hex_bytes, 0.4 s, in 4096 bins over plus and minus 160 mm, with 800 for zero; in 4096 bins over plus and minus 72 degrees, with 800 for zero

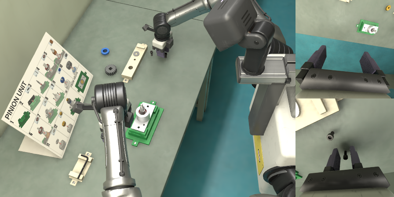R -10 1250 1100, 0 100 0, 51 0 86, 30. L -143 886 500, -4 100 8, 34 -6 94, 94. Base. Camera 1285, -5 83 56, 100 6 0

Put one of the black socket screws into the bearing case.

8007FD806800800800FB5800800800800800800000800800800
